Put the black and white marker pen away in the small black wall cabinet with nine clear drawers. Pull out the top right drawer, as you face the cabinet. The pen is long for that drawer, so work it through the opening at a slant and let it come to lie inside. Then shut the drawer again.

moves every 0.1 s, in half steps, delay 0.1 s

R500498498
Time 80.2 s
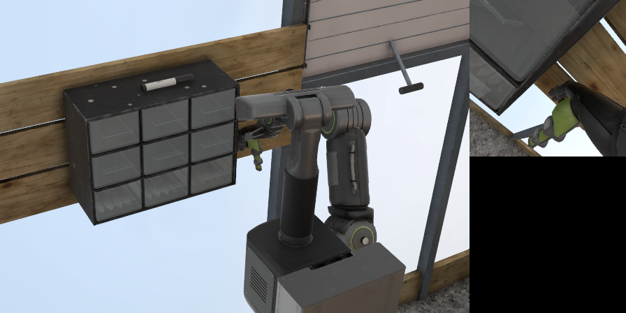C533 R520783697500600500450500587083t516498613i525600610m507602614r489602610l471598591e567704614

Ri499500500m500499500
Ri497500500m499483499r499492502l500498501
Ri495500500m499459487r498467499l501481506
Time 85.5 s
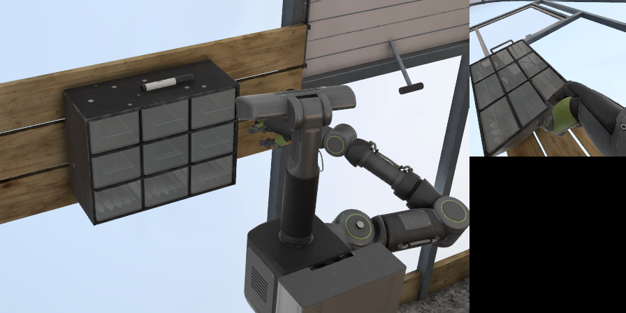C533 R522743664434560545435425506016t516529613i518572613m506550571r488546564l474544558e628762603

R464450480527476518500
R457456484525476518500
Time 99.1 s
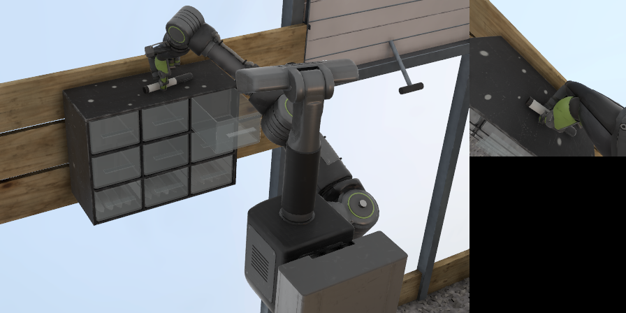C533 R464715670501600499451502587004t516536613i519562612m507550562r488547556l475545551e537709620

R501492496
R504486491500498502500r499501499l500501500
R511476485503496503500
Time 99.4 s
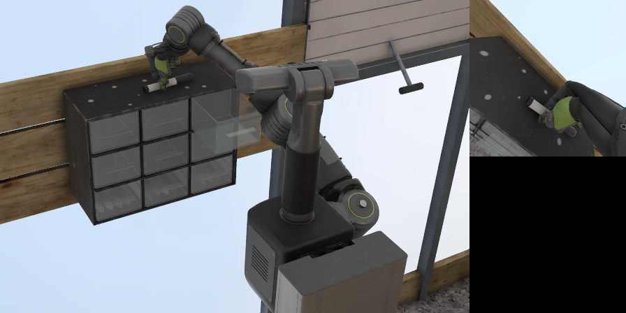C533 R464714670501600499450502587004t516536613i519562612m507550561r488547556l475545551e537709620

R520472481505494505500
R533474475504486507500
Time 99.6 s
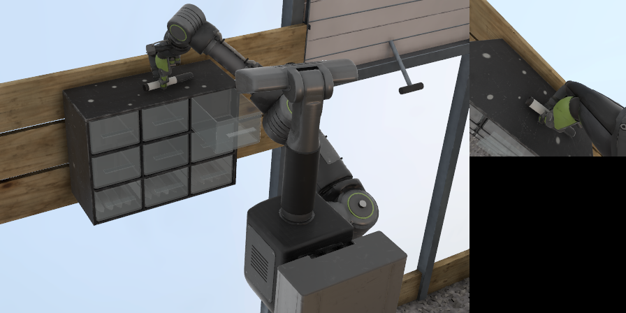C533 R465712669500600500449500586004t516536613i519562612m507550561r488548556l474545551e541708622

R547480472500476508500e577512551
R559486471498468509500e584524553
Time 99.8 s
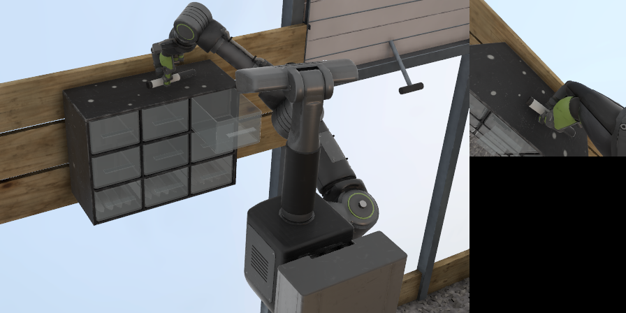C533 R470709665496600501442497581004t516536613i519562612m507550561r487548556l474546551e549709627

R563490470499464511500
R562492468499462511500
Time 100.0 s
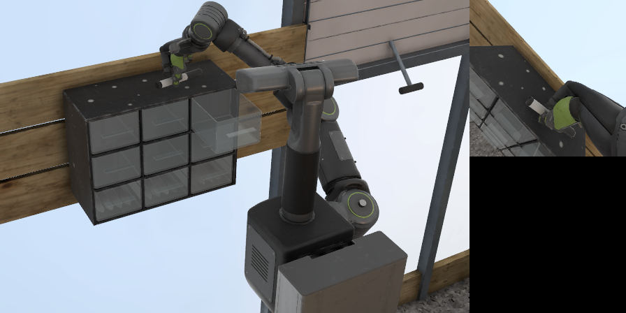C533 R474709663493600501435495575004t516536613i519562612m507550561r487548556l474546551e559712632

R560492468499462511500
R560492468499462511500
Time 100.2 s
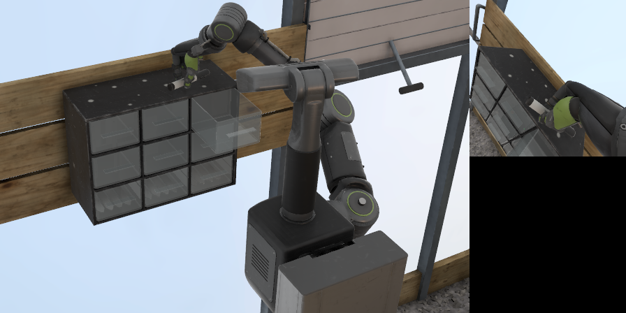C533 R481708660489599500425492566004t516536613i519562612m507550561r487548556l474546551e567715635

R560492468499462511500
R559494471495462512500
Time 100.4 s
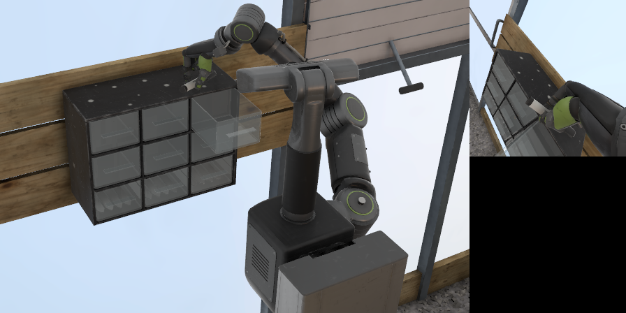C533 R489707656484599498416488552004t516536613i519562612m507550561r487548556l474546551e574718637

R558496475491464513500
R553502481485468514500
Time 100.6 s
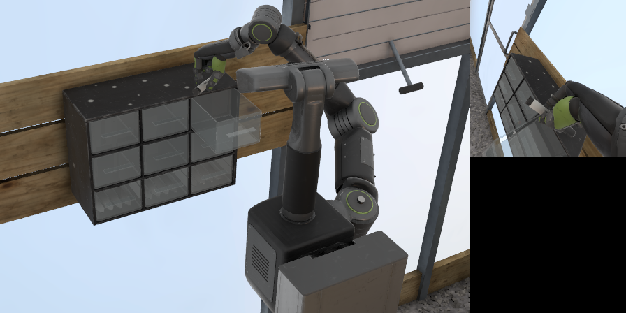C533 R493707654481598494411486544004t516536613i519562612m507550561r487548556l474546551e581722637

R548508486481472515500e553528497
R543512491479476516500e554524493
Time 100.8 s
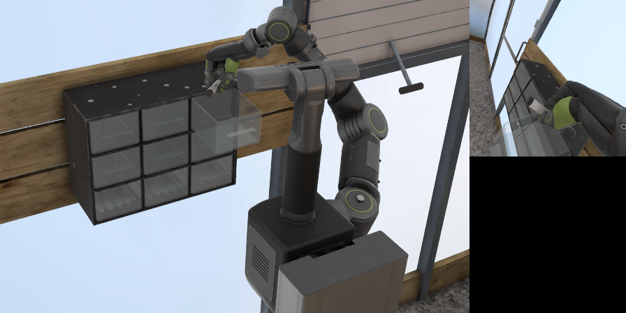C533 R500708652476596485407482533004t516536613i519562612m507550561r487548556l474546551e586725637

R539510492477478514500e549522490
R530508495480484511500e532518494
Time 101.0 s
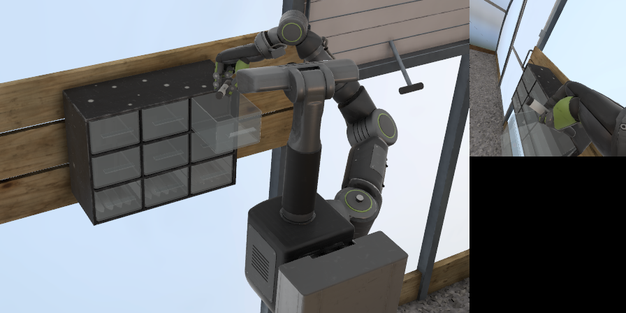C533 R504709651473594478406480529004t516536613i519562612m507550561r487548556l474546551e591727636

R519506495487488507500e521510495
R507504496495494503500
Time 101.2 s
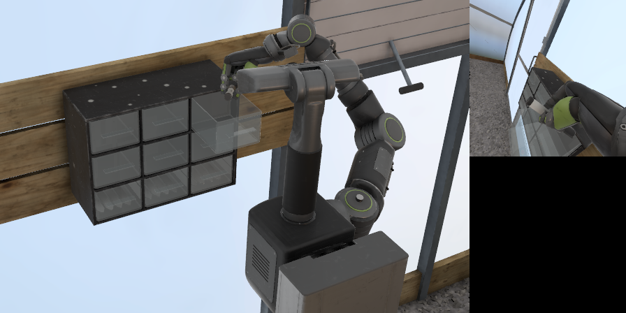C533 R507709651471591470406478525004t516536613i519562612m507550561r487548556l474546551e594729636

hold
hold
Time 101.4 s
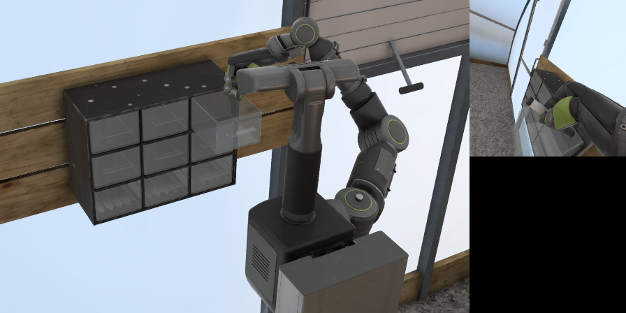C533 R507710651470590468406477524004t516536613i519562612m507550561r487548556l474546551e594729635

hold
hold
hold
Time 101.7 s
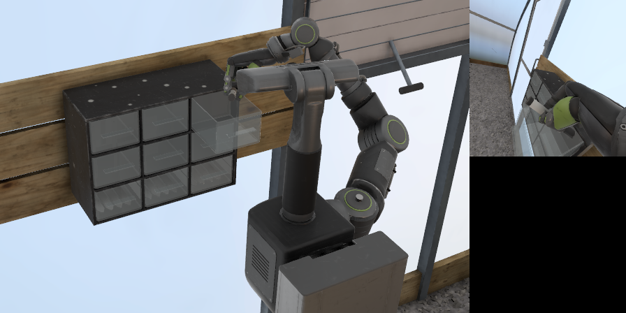C533 R507710651470590468406477524004t516536613i519562612m507550561r487548556l474546551e594729635

R498500499
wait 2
R497498497
hold
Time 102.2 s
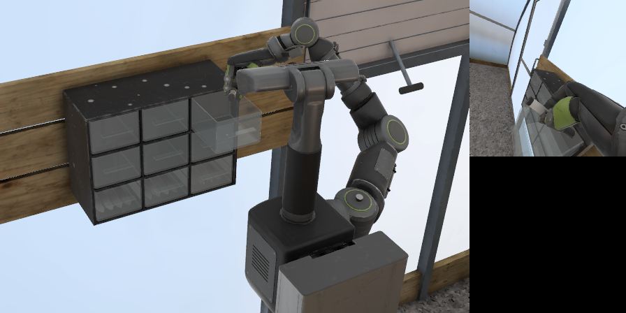C533 R507710651470590468406477524004t516536613i519562612m507550561r487548556l474546551e594729635

R497502497500498498500
R498508499
R495516503501496496500
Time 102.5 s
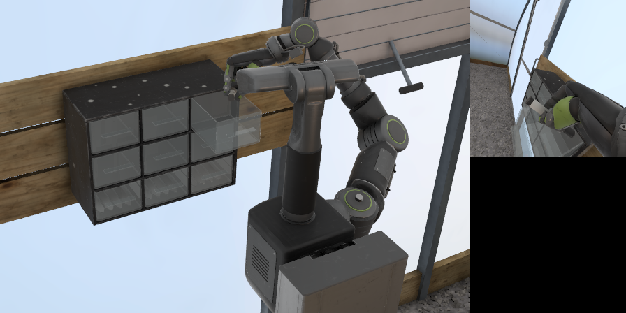C533 R507711651471590468405478523004t516536613i519562612m507550561r487548556l474546551e594729636

R493524506502494491500
R490530509503492489500t506521491i503484495
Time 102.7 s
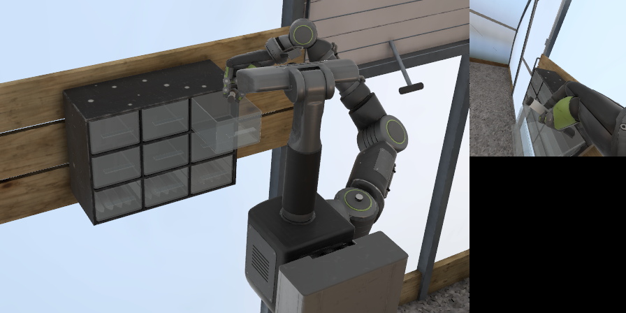C533 R506713652475591468404481521004t516536613i519562612m507550561r487548556l474546551e593729636

R486534510507492486500
R486536510513494484500
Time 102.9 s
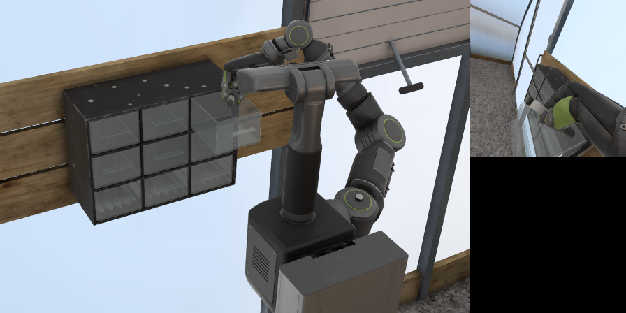C533 R506716653478592468403484518004t517536613i520563612m507550561r487548556l474546551e591729637

R487536507519496485500t504519492i502482494
R490536502523496484500
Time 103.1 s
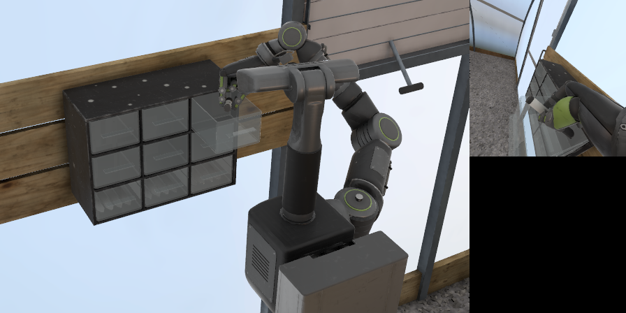C533 R504720654484595472402488516004t518537613i521564613m507550561r487548556l474546551e590728637

R493538498525496483500
R495538495525498485500
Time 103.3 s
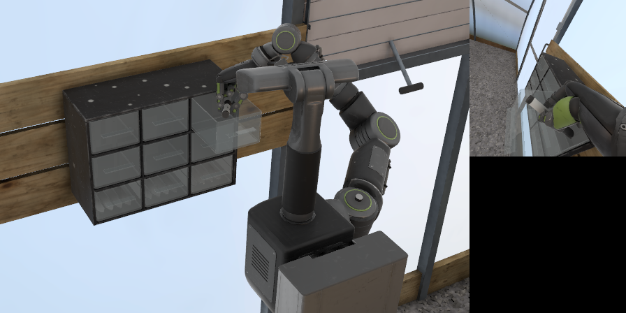C533 R504724655490598480401493513004t518537613i521563613m507550561r487548556l474546551e589728637

R497538495524500488500
R497536495520500491500e506510500
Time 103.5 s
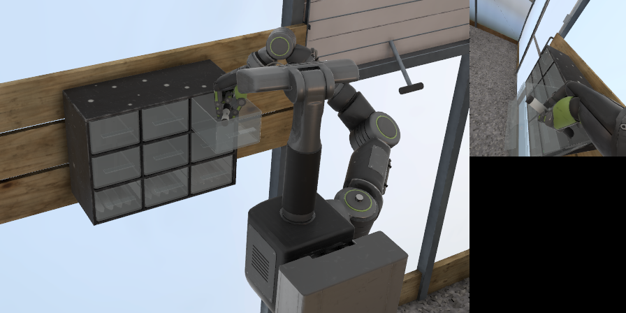C533 R504729655496599489401497512004t518537613i521563613m507550561r487548556l474546551e590728637

R499532494515500492500
R499528496509500496500
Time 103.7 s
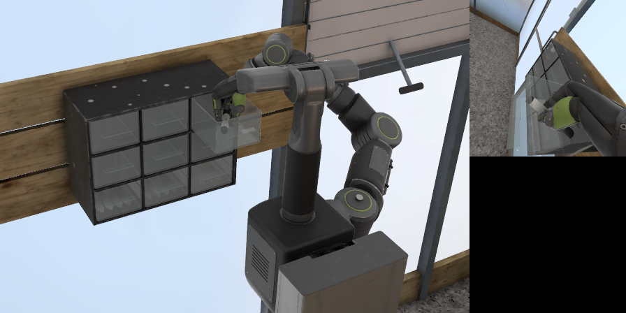C533 R503733655499600496401499512004t518537613i521563613m507550561r487548556l474546551e591729637

R499524496506498499500
R497518497504498499500
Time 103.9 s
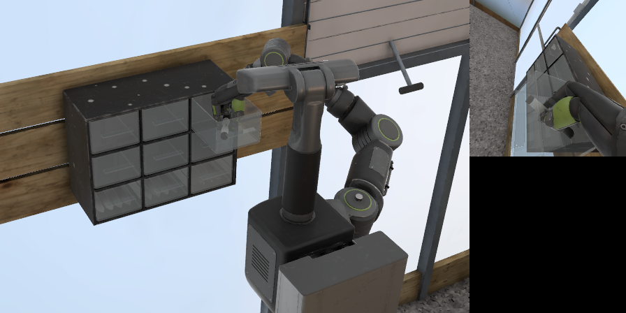C533 R503736655500600499401500512004t518537613i521563613m507550561r487548556l474546551e592730637

R499512496502500500500
R499506496
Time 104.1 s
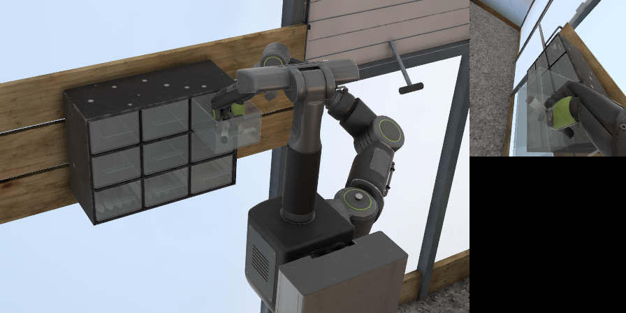C533 R503737655501600500401501511004t518537613i521563613m507550561r487548556l474546551e593731637

hold
hold
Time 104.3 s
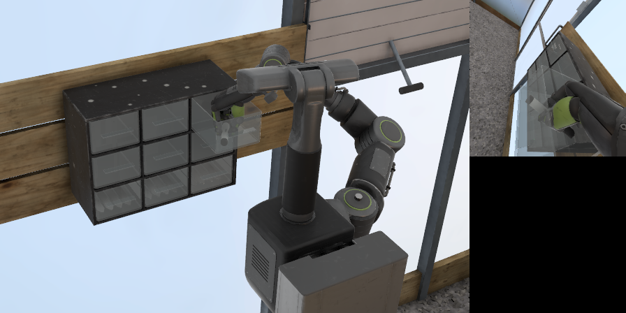C533 R504738655500600500401500512004t518537613i521563613m507550561r487548556l474546551e593731636

Rt503514495i501486496
R498496499t501505499i500495499
Rt500499500i500501500
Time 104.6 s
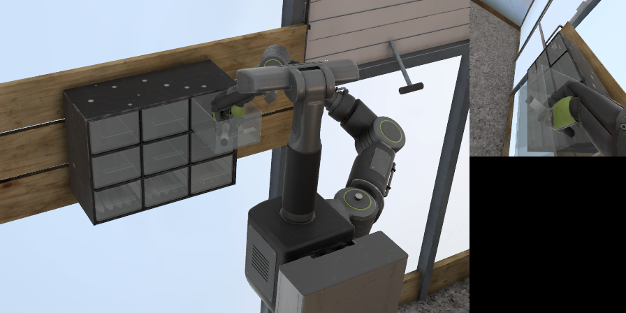C533 R503738655500600500401500512005t518536613i521564613m507550561r487548556l474546551e593731637

R499496496t500499500i500501500
R499496496t500499499i500502500
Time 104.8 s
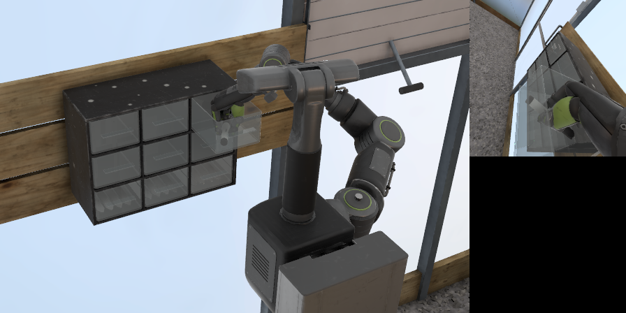C533 R503738655500600500401500512007t518534614i521564613m507550561r487548556l474546551e593731637

R500494498t501499499i500503500
R500488498t500496500i499508501m500500501r500500501l500500501
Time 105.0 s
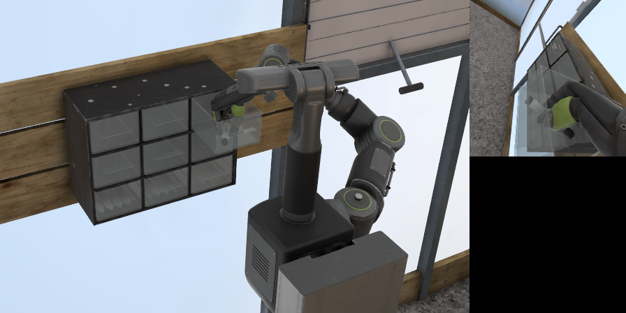C533 R503737655500600500401500512008t518533613i521563613m507550561r487548556l474546551e593731637

R499478496t499489500i497516501m500500505r500499504l500499503
R497464497t498485500i496519500r500499503
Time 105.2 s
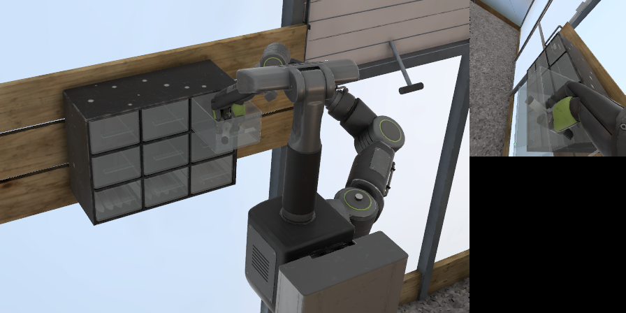C533 R504735655500600500401500512015t518529613i520571613m507550563r488547557l474545552e592730637

R499450496t499489500i497512500m500500505r501498503l500499504
R500436494503504503500m500500505r501498503
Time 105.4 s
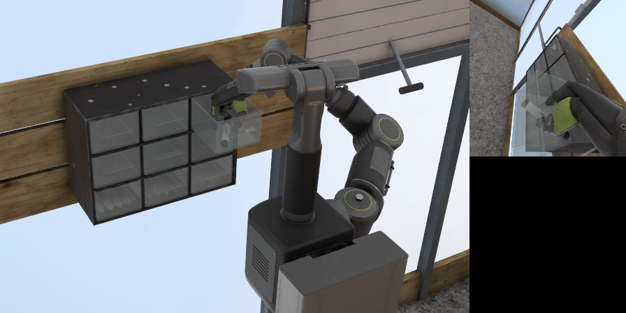C533 R503730655500600500401500512029t516520613i517581613m507550566r488546559l474544554e590727637

R504430491504508507500m500500502l500500503e487478499
R512432481505512511500m500500502r500501503l500500502
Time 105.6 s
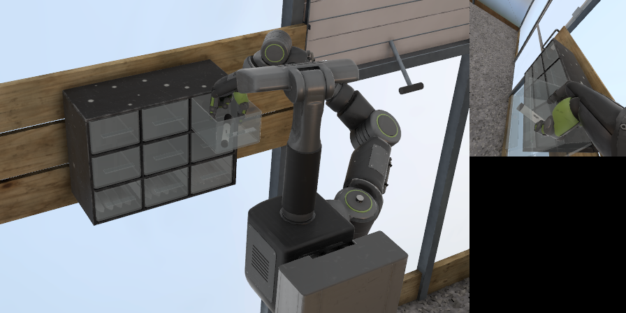C533 R504723654498600501401498514031t516518613i517582613m507550569r488545561l474544556e589725636

R520442472506516517500
R533458461508522523500m500500502
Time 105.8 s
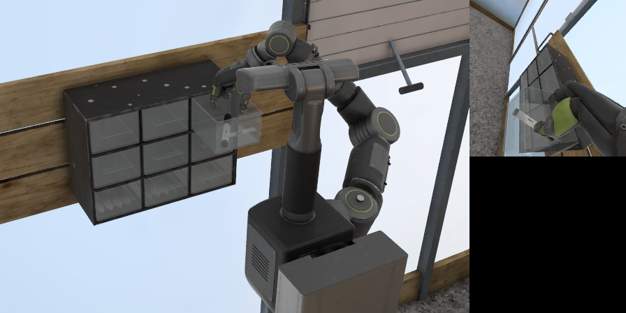C533 R505718652494600503402494518032t516518613i517582613m507550569r488546562l474544557e592724635

R543476448508524525500
R553496439509526527500
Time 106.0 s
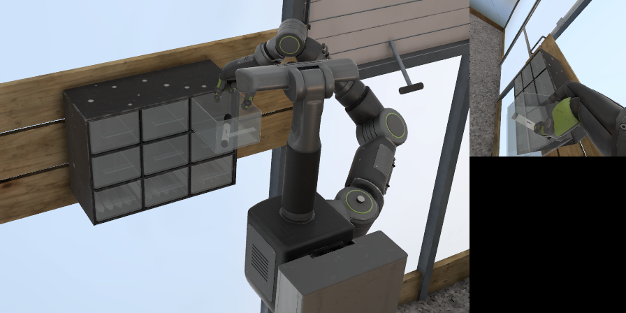C533 R509714648486599507405484526032t516518613i517583613m507550570r488546563l474544557e599725632

R557512438507526527500
R553532448506524525500
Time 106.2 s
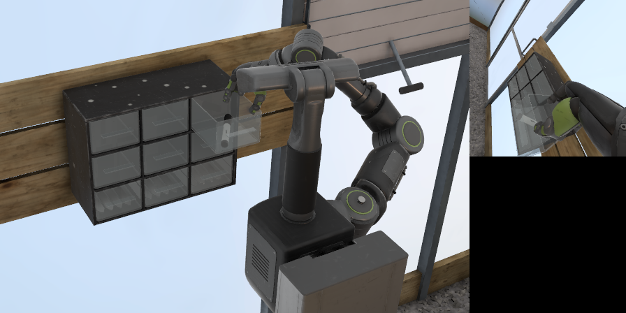C533 R516715641475596513411472537032t516518613i517583613m507550571r488546563l474544557e610729626

R543546458505520521500
R522552480503514514500
